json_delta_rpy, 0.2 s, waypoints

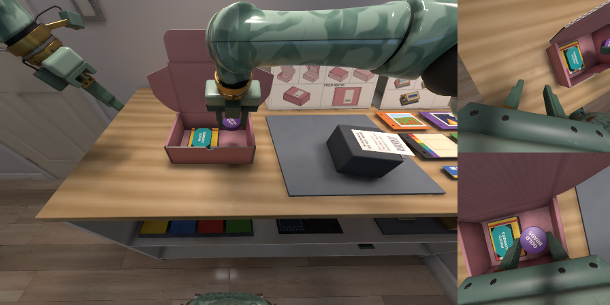R 559 -8 947, 32 1 -95, -1 -100 -1, 49. L 560 285 1005, 21 -31 -93, -57 -81 14, 40. Base. Head 0 49. Camera 221 0 1205, 66 0 -75, 0 -100 0

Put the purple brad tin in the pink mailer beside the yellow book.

{"right": {"position": {"x": -0.4, "y": -0.9, "z": -24.6}, "grip": 0.36}, "left": {"position": {"x": -0.2, "y": -0.3, "z": 0.2}}, "base": {"forward": 0.1, "left": -0.2, "turn_left": 0.0}}
